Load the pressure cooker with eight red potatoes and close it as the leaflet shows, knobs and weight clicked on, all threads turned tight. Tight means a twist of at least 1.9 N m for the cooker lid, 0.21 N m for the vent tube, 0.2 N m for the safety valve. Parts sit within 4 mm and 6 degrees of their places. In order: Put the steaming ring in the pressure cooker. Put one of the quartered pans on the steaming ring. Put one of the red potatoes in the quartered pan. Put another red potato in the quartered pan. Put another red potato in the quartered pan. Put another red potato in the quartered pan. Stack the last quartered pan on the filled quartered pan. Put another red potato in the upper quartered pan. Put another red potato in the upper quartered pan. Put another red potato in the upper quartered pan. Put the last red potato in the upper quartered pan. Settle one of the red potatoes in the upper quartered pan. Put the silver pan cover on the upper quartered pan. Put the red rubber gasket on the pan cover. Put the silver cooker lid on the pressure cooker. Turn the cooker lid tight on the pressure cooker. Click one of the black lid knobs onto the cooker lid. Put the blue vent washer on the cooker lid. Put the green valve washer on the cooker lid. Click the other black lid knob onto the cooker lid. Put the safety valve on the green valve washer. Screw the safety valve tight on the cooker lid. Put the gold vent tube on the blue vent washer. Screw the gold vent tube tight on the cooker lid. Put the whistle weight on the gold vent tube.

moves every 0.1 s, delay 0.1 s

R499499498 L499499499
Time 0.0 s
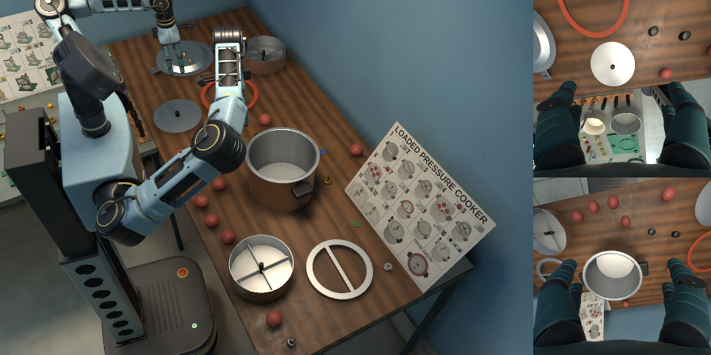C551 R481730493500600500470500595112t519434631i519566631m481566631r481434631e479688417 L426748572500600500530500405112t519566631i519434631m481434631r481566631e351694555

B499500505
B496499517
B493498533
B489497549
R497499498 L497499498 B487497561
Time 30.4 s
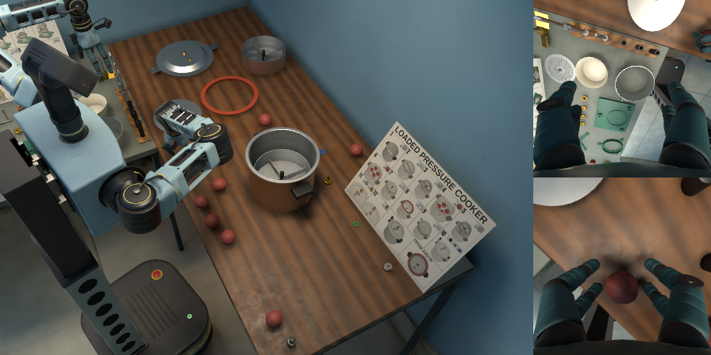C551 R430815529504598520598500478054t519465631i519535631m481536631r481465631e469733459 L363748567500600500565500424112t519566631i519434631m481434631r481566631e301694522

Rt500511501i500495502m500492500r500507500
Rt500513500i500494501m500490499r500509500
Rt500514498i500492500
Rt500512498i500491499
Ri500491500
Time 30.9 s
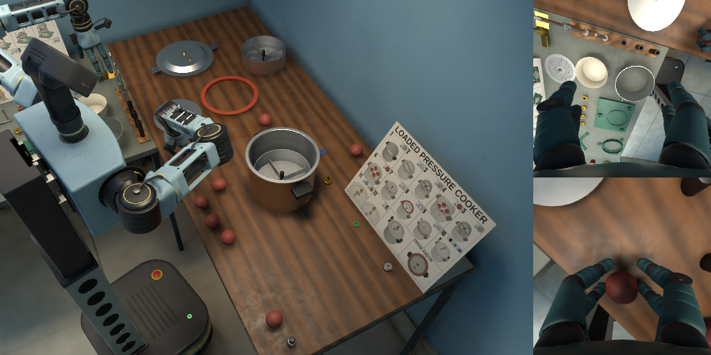C551 R430815529505598520598500478025t519485632i519526633m481528632r481471632e469733459 L363748567500600500565500424112t519566631i519434631m481434631r481566631e301694522

Ri500492499
Ri500492499
hold
hold
R500493499
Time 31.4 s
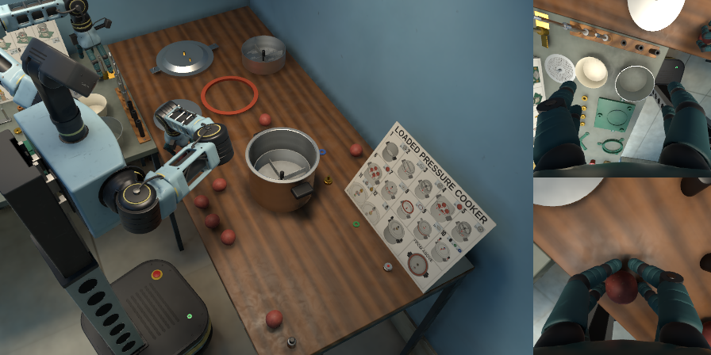C551 R430815529504598520598500478006t519492631i519514632m481528632r481471632e469733459 L363748567500600500565500424112t519566631i519434631m481434631r481566631e301694522

R501485499e501490501
R505472497e508483497
R511462493e513476494
R525453485500501500500
R540448478
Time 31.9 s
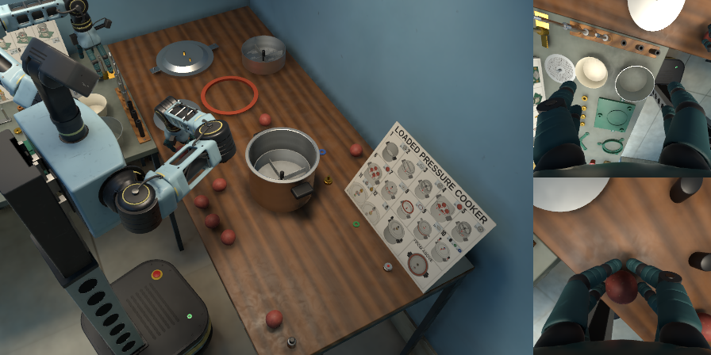C551 R432808528505598521598500478005t519492631i519513632m481528632r481471632e472728458 L363748567500600500565500424112t519566631i519434631m481434631r481566631e301694522

R553446472500502500500
R560446468
R562447467499502500500e537470449
R562447466
R563448466499502500500
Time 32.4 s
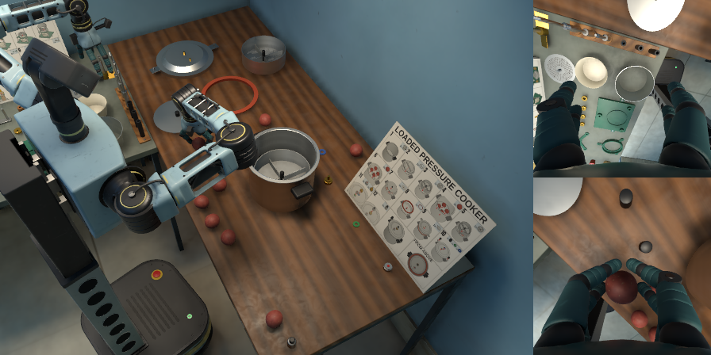C551 R452786518505598521597500476005t519492631i519513632m481528632r481471632e488716442 L363748567500600500565500424112t519566631i519434631m481434631r481566631e301694522

R565452465499502500500
R569459464499502500500
R572468462499502500500e515493445
R575479460499502500500e511497448
R576487459499503500500
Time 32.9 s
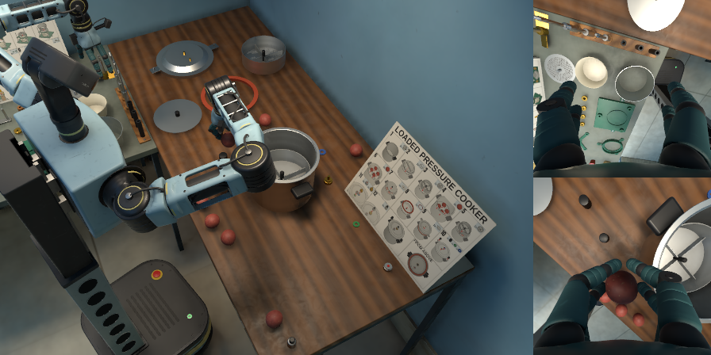C551 R479768504505598521596501474005t519492631i519513632m481528632r481471632e498709419 L363748567500600500565500424112t519566631i519434631m481434631r481566631e301694522

R574493460
R569496463499502499500
R556502469499502499500
R542506477
R525506486
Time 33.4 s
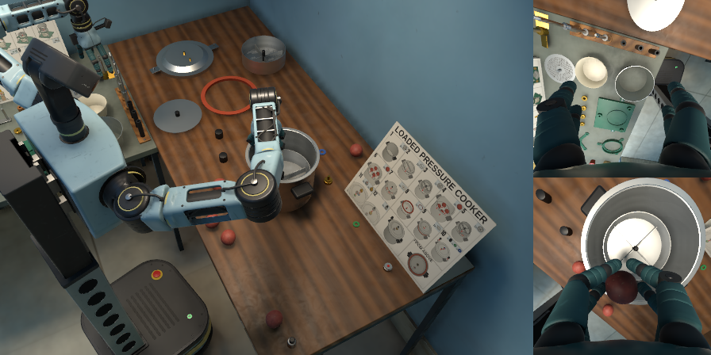C551 R508764488506598520596501471005t519492631i519513632m481528632r481471632e500711401 L363748567500600500565500424112t519566631i519434631m481434631r481566631e301694522

hold
hold
hold
hold
hold
hold
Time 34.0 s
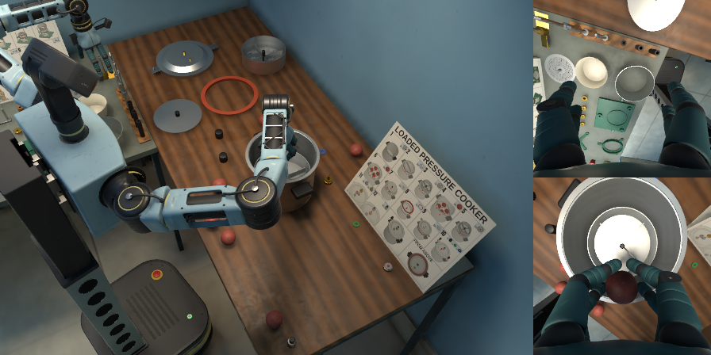C551 R514766485506598520595500470005t519492631i519513632m481528632r481471632e500713398 L363748567500600500565500424112t519566631i519434631m481434631r481566631e301694522

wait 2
R499513499e500501500
R500527500
R500541500
R500548499
R500551498
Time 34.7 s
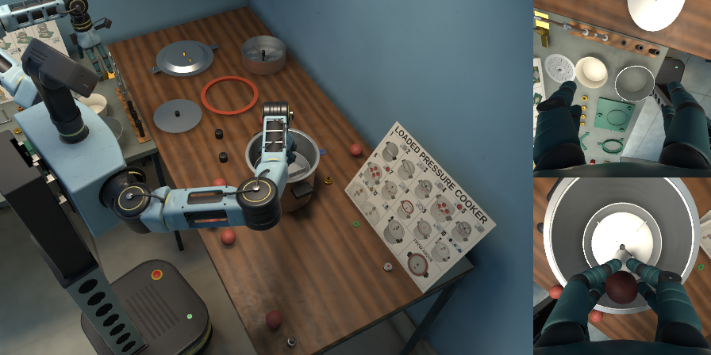C551 R514775486506598520595500470005t519492631i519513632m481528632r481471632e500714399 L363748567500600500565500424112t519566631i519434631m481434631r481566631e301694522

R499552498
R499551498e501516505
R499550499
R499546499
R499540499
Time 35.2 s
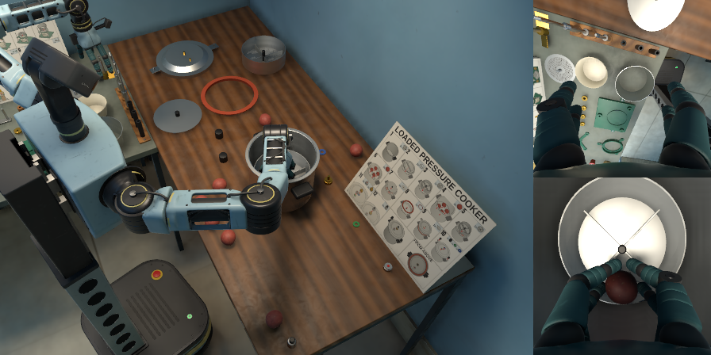C551 R514796486506598519595500470005t519492631i519513632m481528632r481471632e501722401 L363748567500600500565500424112t519566631i519434631m481434631r481566631e301694522

R500530499
R500520498
R500511498
hold
R499501499
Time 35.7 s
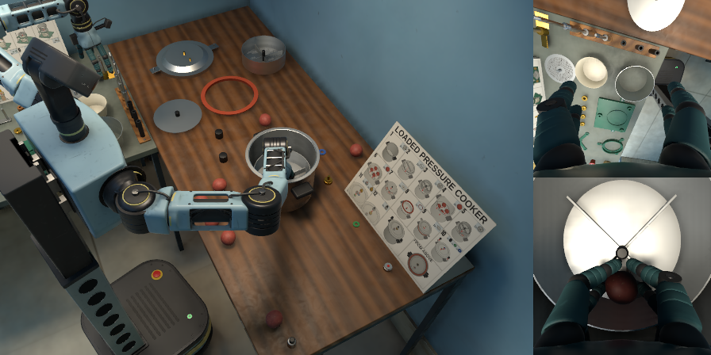C551 R514807485506598520595500470005t519492631i519513632m481528632r481471632e501727403 L363748567500600500565500424112t519566631i519434631m481434631r481566631e301694522

hold
hold
Ri500495499m500510500r500490500
Ri500493499m500511500r500489500
Ri500494499m500512500r500488500
Ri500497500m500505500r500495500
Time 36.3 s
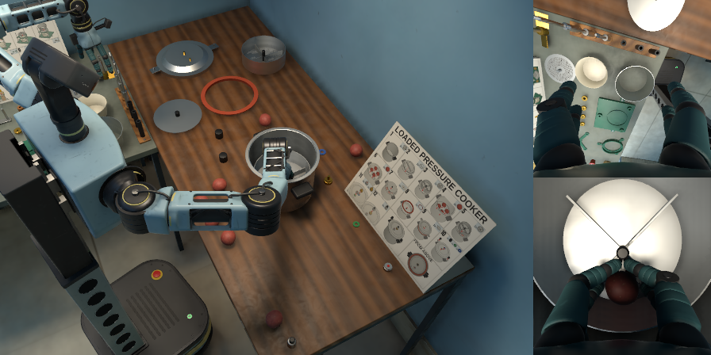C551 R514807486506598520595500470000t519492631i519508631m481536632r481464633e501727403 L363748567500600500565500424112t519566631i519434631m481434631r481566631e301694522

Ri500500501m500499500r500500499
Ri500501500m500495499r500503498
Rm500496500r500504499
hold
Rm500500499r500501500
Rm500501499r500499500
Rr500499500
Rm500501500
hold
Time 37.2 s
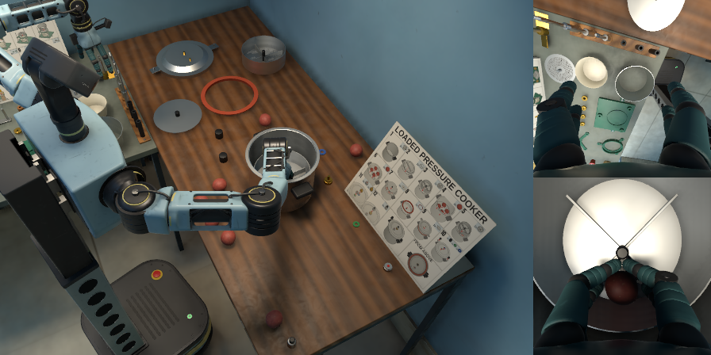C551 R514807485506598520595500470000t519492631i519508631m481536631r481465631e501727403 L363748567500600500565500424112t519566631i519434631m481434631r481566631e301694522

hold
R500484499t500479500i500521500m500494500r500506500
R500466499t500473500i500526500m500499500r500501500
R500444499t500477500e500478491
R499431499e499472491
R498425499500499500500e499471492 Le501500501
R493427498500497500500r500499500e498475494
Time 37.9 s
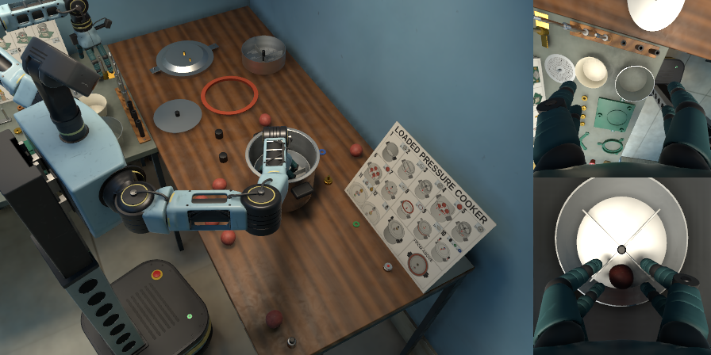C551 R514792485507598520595500470050t519466631i519532631m481534631r481466631e501721400 L363748567500600500565500424112t519566631i519434631m481434631r481566631e301694522

R477440496499490501500i500501500e498480494
R459459492498483501500e498486493
R440478490497474501500e498489494
R428490489498469500500
R422497488498466501500
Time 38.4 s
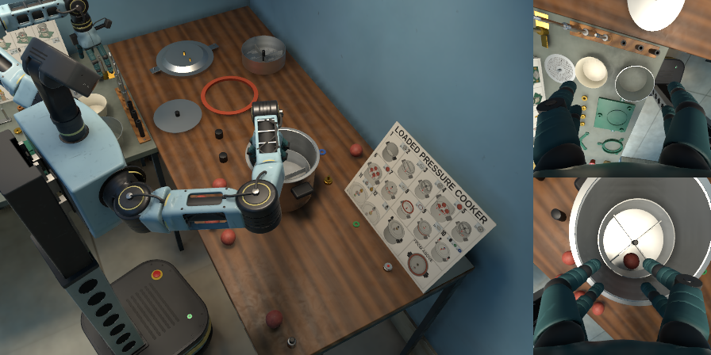C551 R503770484504598520599499485052t519466631i519534631m481534631r481466631e500713396 L363748567500600500565500424112t519566631i519434631m481434631r481566631e301694522

R421502487499466501500
R425512487499467502500
R430525488500470502500
R438542489500473502500e503513516
R445555490501477502500e502518521
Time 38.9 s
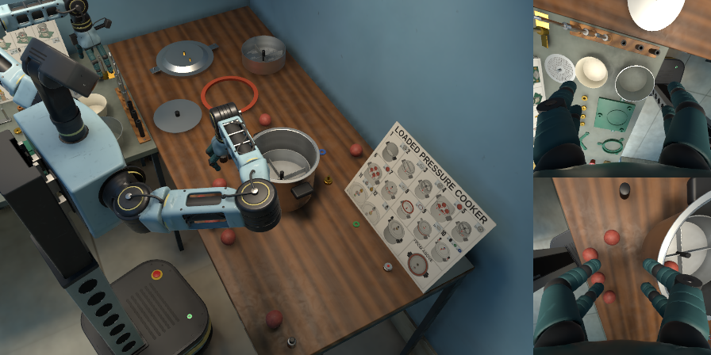C551 R472773480495598518595499531052t519466631i519534631m481534631r481466631e500713397 L363748567500600500565500424112t519566631i519434631m481434631r481566631e301694522

R452562491501479502500
R457563492501482501500
R467555493501486501500
R477544495501490501500
R487528496
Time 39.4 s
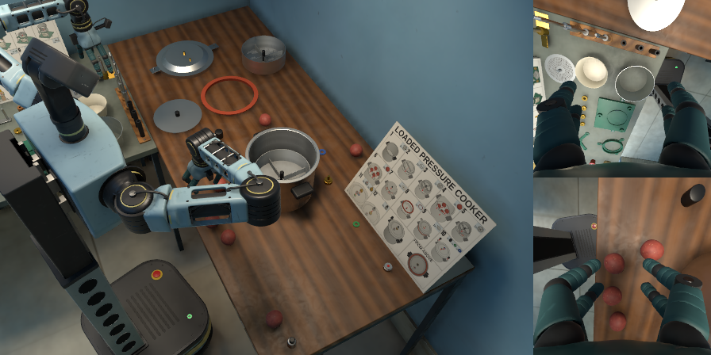C551 R453796477489598516583500556052t519465631i519534631m481534631r481466631e501722407 L363748567500600500565500424112t519566631i519434631m481434631r481566631e301694522

R494514497501497501500
hold
hold
R499500499
hold
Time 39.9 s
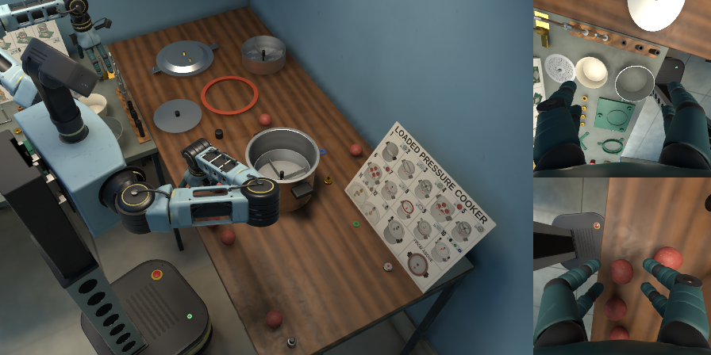C551 R450803476487598516580500561052t519466631i519534631m481534631r481466631e501726409 L363748567500600500565500424112t519566631i519434631m481434631r481566631e301694522

Rt500498500i500502500m500502500r500498500
R500501499
R499509500i500502500
R497522502
R495530503
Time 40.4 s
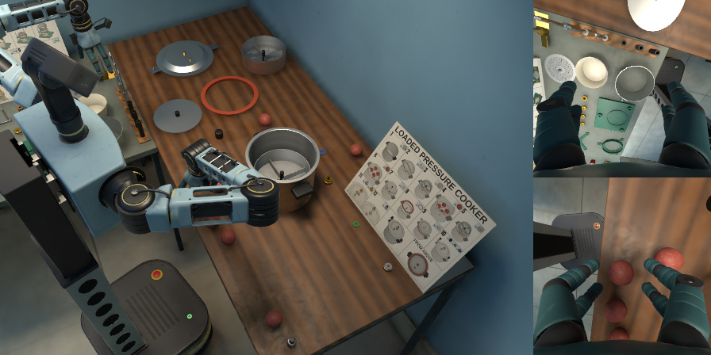C551 R450805477487598516580500561056t519464631i519536631m481536631r481464631e501727409 L363748567500600500565500424112t519566631i519434631m481434631r481566631e301694522

R495530503e497513513
R496522502
R498512501
hold
hold
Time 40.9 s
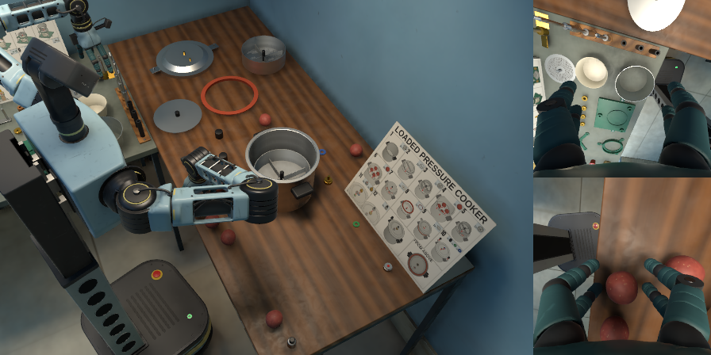C551 R448814478487598516580500561056t519464631i519536631m481536631r481464631e499732414 L363748567500600500565500424112t519566631i519434631m481434631r481566631e301694522

hold
Rt500508500i500492500m500492500r500508500
Rt500512501i500494501m500491500r500510500
Rt500511502i500495502m500491500r500510500
Rt500511501i500495502m500493500r500507500
Rt500512500i500494501m500491500r500508499
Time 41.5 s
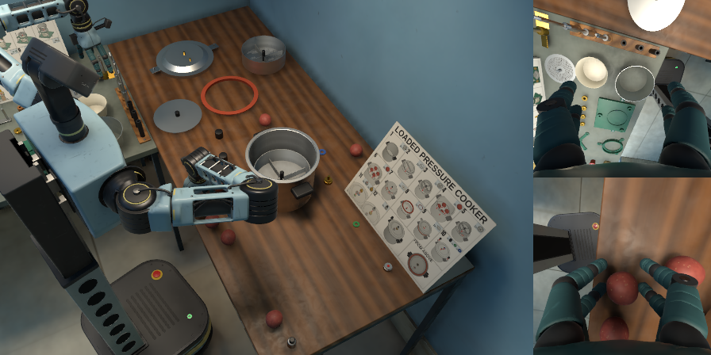C551 R448815478487598516580500561039t519475633i519530632m481529631r481471632e499732414 L363748567500600500565500424112t519566631i519434631m481434631r481566631e301694522

Rt500514499i500492501r500510499
Rt500512498i500491499
Ri500491500
Ri500491499
Rt500501500i500491499
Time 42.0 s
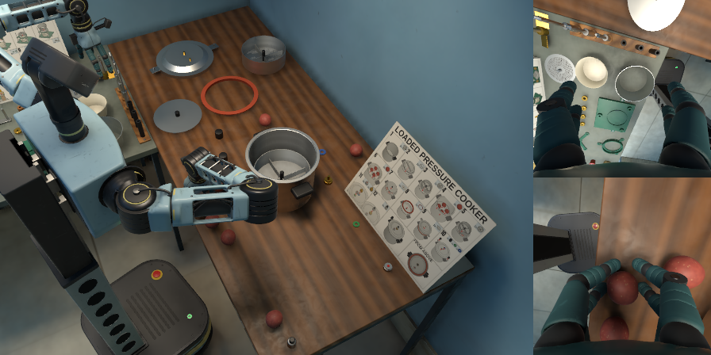C551 R448814478487598516580500561012t519491631i519519633m481529632r481472632e499732414 L363748567500600500565500424112t519566631i519434631m481434631r481566631e301694522

hold
hold
hold
R501495498
R502488496
R503477495
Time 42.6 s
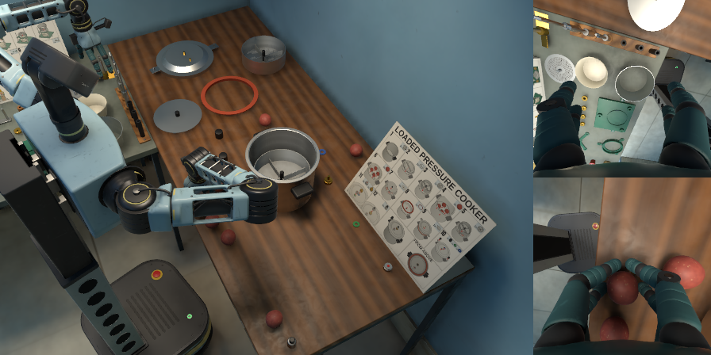C551 R448814478487598516580500561004t519492631i519512632m481529632r481472632e499732414 L363748567500600500565500424112t519566631i519434631m481434631r481566631e301694522

R504467493
R504457493
R505451493
R510448497500498500500
R518447501500496500500e500472484
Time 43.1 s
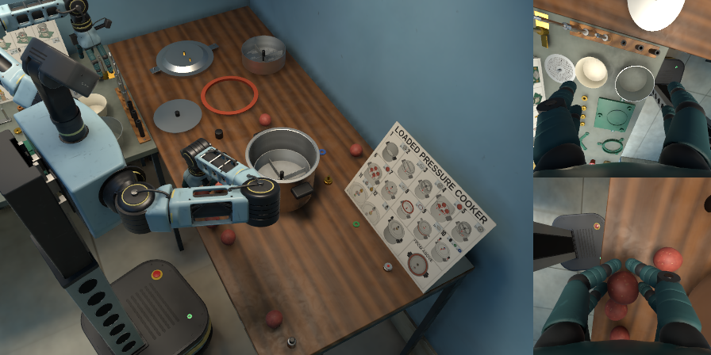C551 R450801476487598517580500560004t519492631i519512632m481529633r481473632e501725408 L363748567500600500565500424112t519566631i519434631m481434631r481566631e301694522

R530447505499493500500
R540447508499491500500
R548447510499489499500
R552448511500487499500
R559455513500486499500
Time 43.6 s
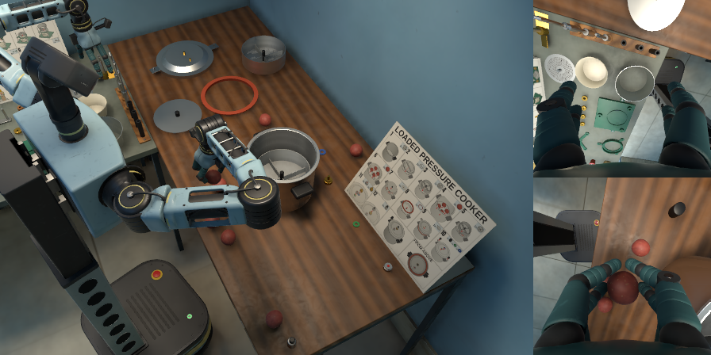C551 R462779478486598515574500568004t519492631i519512632m481529633r481473632e501715400 L363748567500600500565500424112t519566631i519434631m481434631r481566631e301693522

R566465514500484500500
R573477515499483500500
R577486516500482500500e500499518
R579492517500481499500e499499526
R579495517500481499500
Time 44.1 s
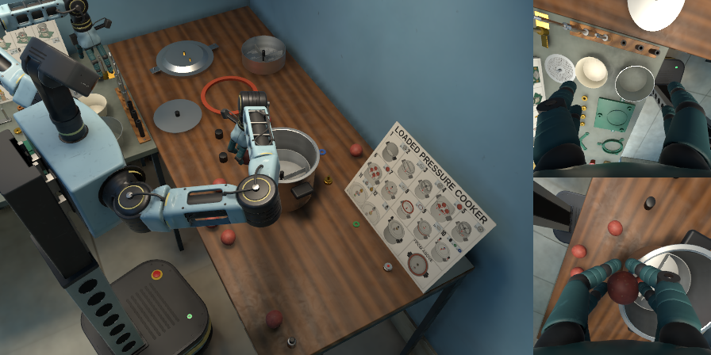C551 R489765484483598511556501583004t519492631i519512632m481529633r481473632e500713401 L363748567500600500565500424112t519566631i519434631m481434631r481566631e301693522

R575497515500482499500
R569499514501484499500
R555503511501487499500
R541506508501491499500
R524507504
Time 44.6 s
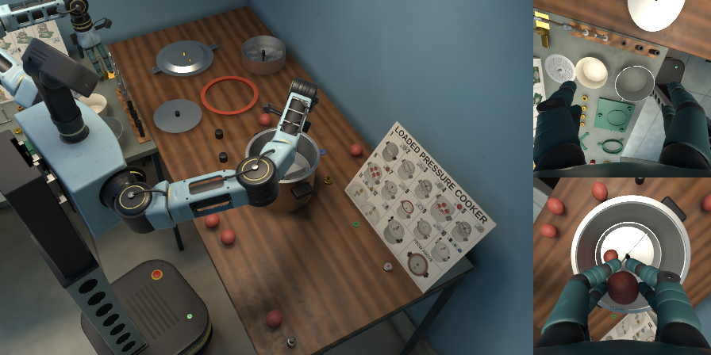C551 R519764490479598507535501594004t519492631i519512632m481529633r481473632e499715416 L363748567500600500565500424112t519566631i519434631m481434631r481566631e301694522

hold
R503502499500499498500
hold
hold
R500499499
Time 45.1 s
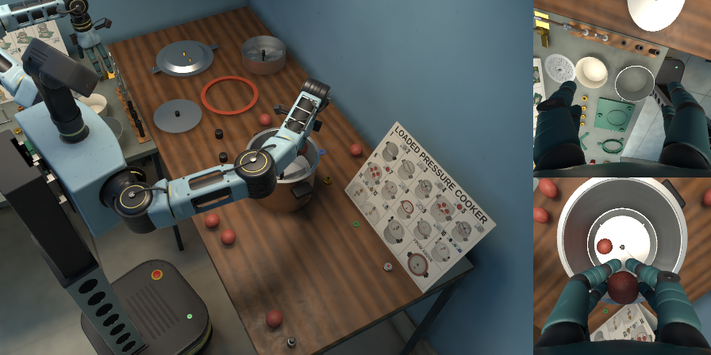C551 R525766491480598506530500595004t519492631i519512632m481529633r481473632e498716421 L363748567500600500565500424112t519566631i519434631m481434631r481566631e301694522

R500507499
R500520498
R500534498e501512500
R500543498
R500549498
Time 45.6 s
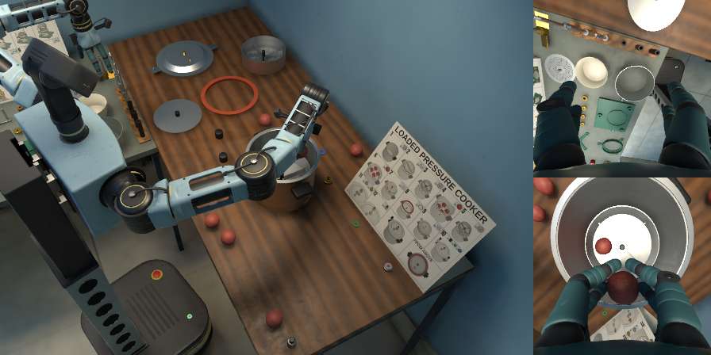C551 R525771491480598506530500595004t519492631i519512632m481529633r481473632e498718421 L363748567500600500565500424112t519566631i519434631m481434631r481566631e301694522

R499551499
R499551498
R499551499
R500548498
R500543498
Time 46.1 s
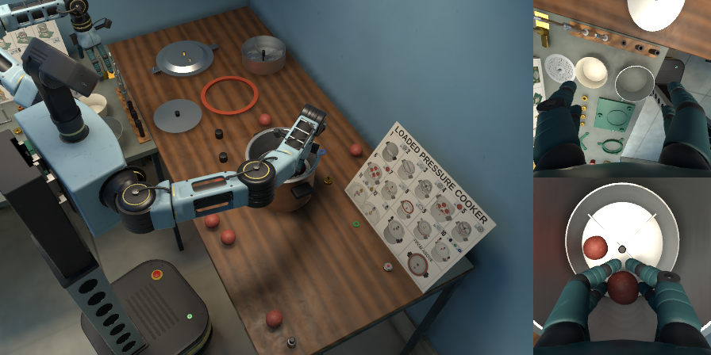C551 R525792491480598506530500595004t519492631i519512632m481529633r481473632e498727422 L363748567500600500565500424112t519566631i519434631m481434631r481566631e301694522

R500534498e496514508
R499524499
R499515499
hold
hold
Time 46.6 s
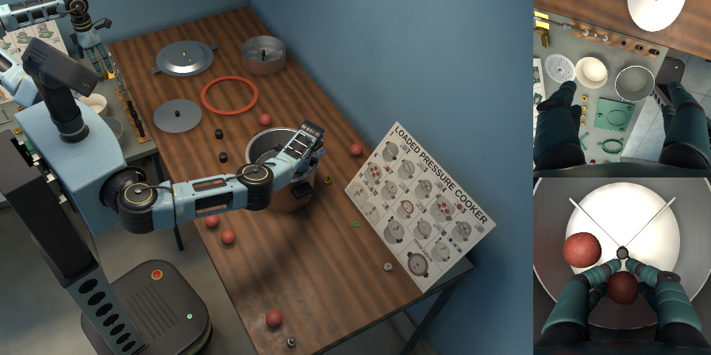C551 R525806491480598506530500595004t519492631i519512632m481529633r481473632e496733425 L363748567500600500565500424112t519566631i519434631m481434631r481566631e301694522

R500501499
hold
hold
Ri500496499m500508500r500491500
Ri500493498m500511500r500489500
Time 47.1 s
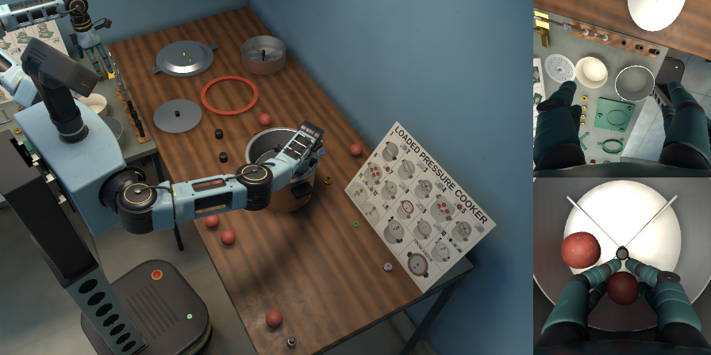C551 R525807491481598506530500595004t519492631i519512632m481529632r481472632e496733425 L363748567500600500565500424112t519566631i519434631m481434631r481566631e301694522

Ri500494498m500512500r500489500
Ri500496499m500506500
Ri500500501m500499500r500499500
Ri500501501m500497500r500503500
Rm500495499r500505500
Ri500501500m500497500
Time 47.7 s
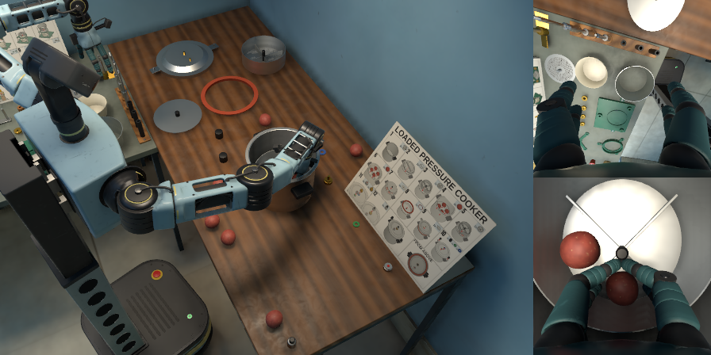C551 R525807491480598506530500595000t519492631i519507631m481537633r481463632e496733425 L363748567500600500565500424112t519566631i519434631m481434631r481566631e301694522

Rm500500499r500501499
Rr500499499
Rr500498499
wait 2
R500482498t500479500i500521500m500494500r500506500
R500463498t500474500i500527500m500499500r500501500
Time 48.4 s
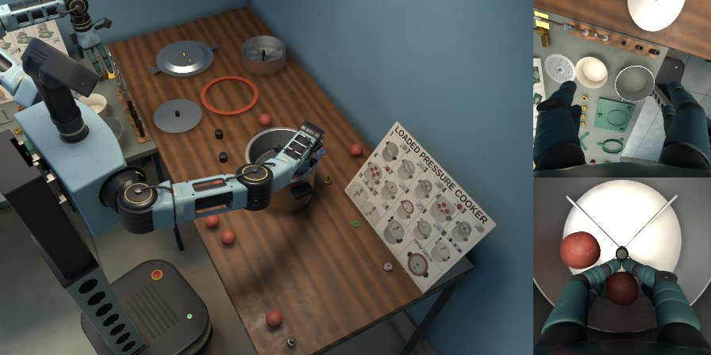C551 R525807491480598506530500595001t519491631i519508631m481535631r481465631e496733425 L363748567500600500565500424112t519566631i519434631m481434631r481566631e301694522

R500439499
R499426498i500513499e505467491
R499417499e502463495
R499414498r500499500e500462500
R499414499e496464504
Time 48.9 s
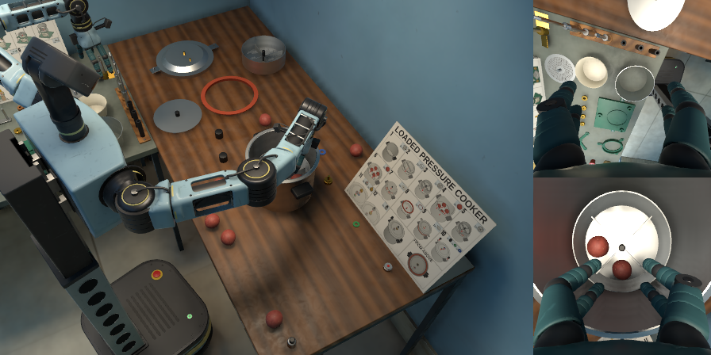C551 R525781491481598507530499595052t519466631i519534631m481534631r481466631e498723421 L363748567500600500565500424112t519566631i519434631m481434631r481566631e301693522

R499417498e494466508
R499430498e493471511
R499446498
R499467499
hold
